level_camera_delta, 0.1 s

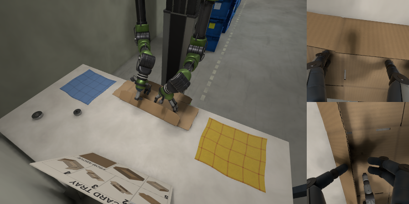R -71 652 610, 3 100 4, 53 -5 85, 40, tips 0 -30 129, 12 28 130, -12 28 130. L 62 677 552, 0 100 -1, -86 1 51, 126, tips 0 75 145, 12 -74 147, -12 -74 147. Base. Camera 693, -1 76 66, 100 2 0

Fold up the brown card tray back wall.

R502506503501500501497t500503500i500499500m500500500 L501511500501500500490t500492503i500503501m500511503 B500500500
